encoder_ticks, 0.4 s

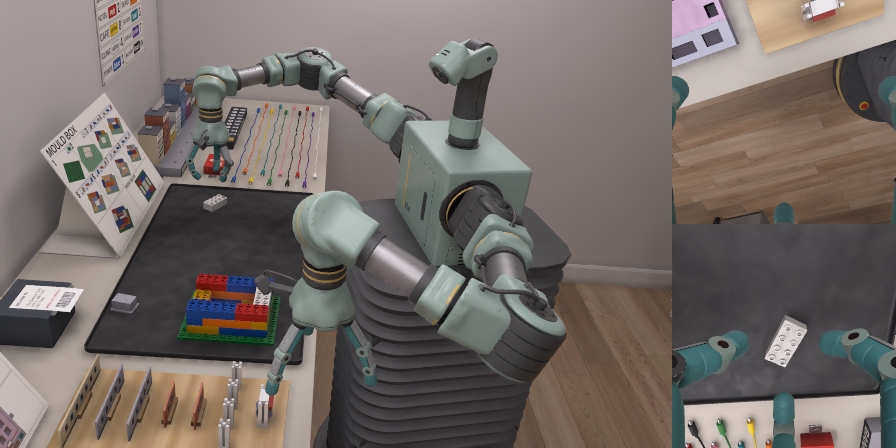R joints 118 58 -124 83 -105 99 -145, 509 -449 120, 0 1 -100, 69 -73 -1, 59, tips 0 -37 147, 33 19 147, -33 19 147. L joints 112 74 -89 110 -129 138 -104, 387 419 207, 0 0 -100, 0 -100 0, 142, tips 0 82 147, 71 -41 147, -71 -41 147. Torso joints 257. Base. Camera 556 1134 843, -21 -85 -48, -98 20 8
3388,2713,639,2991,859,3175,402,59,0,-37,147,33,19,147,-33,19,147,3322,2890,1032,3302,580,3622,862,142,0,82,147,71,-41,147,-71,-41,147,257,0,0,2048

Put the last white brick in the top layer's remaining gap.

3302,2740,640,2946,864,3087,334,60,0,-38,147,33,19,147,-33,19,147,3322,2890,1032,3302,579,3622,862,142,0,82,147,71,-41,147,-71,-41,147,257,0,0,2048
